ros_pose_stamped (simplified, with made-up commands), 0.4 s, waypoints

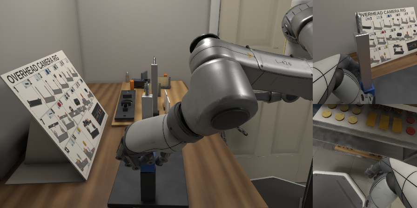R 300 -20 556, -62 1 -78, 73 36 -58, 104, tips 9 -10 133, 25 112 135, 7 113 135, -11 113 131. L 259 861 905, 26 -41 -88, -86 -51 -2, 28, tips 15 -28 134, 26 -72 135, 7 -72 135, -11 -46 60. Base. Camera 7 1220 1177, 51 -79 -33, -84 -54 0
right_pose: {position: {x: 0.2995, y: -0.0201, z: 0.5558}, orientation: {x: -0.535, y: -0.778, z: 0.182, w: 0.275}}
right_gripper: {position: 0.1037}
right_thumb: {thumb_x: 0.0088, thumb_y: -0.0100, thumb_z: 0.1331}
right_index: {index_x: 0.0249, index_y: 0.1123, index_z: 0.1349}
right_middle: {middle_x: 0.0065, middle_y: 0.1127, middle_z: 0.1353}
right_ring: {ring_x: -0.0114, ring_y: 0.1131, ring_z: 0.1313}
left_pose: {position: {x: 0.2588, y: 0.8613, z: 0.9053}, orientation: {x: 0.841, y: -0.480, z: 0.221, w: 0.116}}
left_gripper: {position: 0.0281}
left_thumb: {thumb_x: 0.0149, thumb_y: -0.0281, thumb_z: 0.1338}
left_index: {index_x: 0.0257, index_y: -0.0723, index_z: 0.1351}
left_middle: {middle_x: 0.0067, middle_y: -0.0724, middle_z: 0.1351}
left_ring: {ring_x: -0.0111, ring_y: -0.0463, ring_z: 0.0603}
base: {forward: 0.0000, left: 0.0000, turn_left: 0.000}

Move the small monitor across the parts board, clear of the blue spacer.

right_pose: {position: {x: 0.3000, y: -0.0203, z: 0.5557}, orientation: {x: -0.535, y: -0.778, z: 0.182, w: 0.276}}
right_thumb: {thumb_x: 0.0088, thumb_y: -0.0099, thumb_z: 0.1331}
right_index: {index_x: 0.0249, index_y: 0.1122, index_z: 0.1349}
right_ring: {ring_x: -0.0114, ring_y: 0.1130, ring_z: 0.1314}
left_pose: {position: {x: 0.2525, y: 0.8706, z: 0.9320}, orientation: {x: 0.843, y: -0.481, z: 0.216, w: 0.110}}
left_gripper: {position: 0.0524}
left_thumb: {thumb_x: 0.0126, thumb_y: -0.0149, thumb_z: 0.1338}
left_index: {index_x: 0.0257, index_y: -0.0861, index_z: 0.1351}
left_middle: {middle_x: 0.0067, middle_y: -0.0865, middle_z: 0.1351}
left_ring: {ring_x: -0.0111, ring_y: -0.0453, ring_z: 0.0663}
base: {forward: 0.0001, left: -0.0001, turn_left: -0.001}
